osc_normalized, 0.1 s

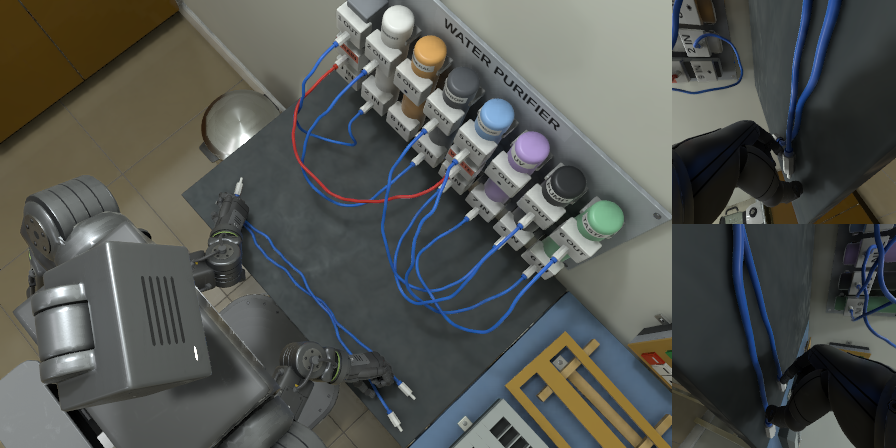R 249 -237 23, -10 -74 -67, 99 -13 0, 19, tips 12 18 104, 13 62 105, 6 37 63, -8 34 56, -18 33 50. L 252 269 11, -12 74 -67, -99 -15 1, 18, tips 13 -18 104, 13 -61 105, 5 -37 63, -8 -34 55, -18 -33 50. Base. Camera 183 -177 1286, 17 19 -97, 74 -67 0

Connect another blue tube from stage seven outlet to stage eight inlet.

[-0.020, -0.053, 0.007, 0.000, 0.000, 0.000, 0.55, 0.000, 0.000, 0.000, 0.000, 0.000, 0.000, 0.000, 0.000, 0.000, 0.000, 0.000, 0.000, 0.000, 0.000, 0.000, 0.000, -0.022, 0.000, 0.000, 0.000, 0.000, 0.54, 0.000, 0.000, 0.000, 0.000, 0.000, 0.000, 0.000, 0.000, 0.000, 0.000, 0.000, 0.000, 0.000, 0.000, 0.000, 0.000, 0.000, 0.000]
